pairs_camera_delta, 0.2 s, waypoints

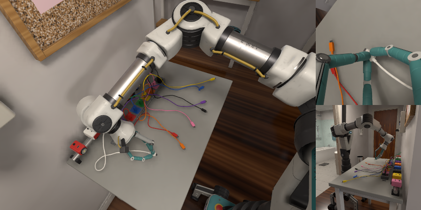R -24 185 669, 56 58 59, -81 24 53, 3, tips 0 -2 198, 11 3 199, -10 3 199. Base. Camera 681, -4 -62 -79

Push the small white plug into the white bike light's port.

position x=-16 y=-12 z=+2 rotation rx=+2.2 ry=-6.1 rz=+9.2 grip=-2 thumb thumb_x=+0 thumb_y=+4 thumb_z=-1 index index_x=-18 index_y=-5 index_z=-7 middle middle_x=+18 middle_y=-6 middle_z=-7 | base forward=+0 left=+1 turn_left=+0.0
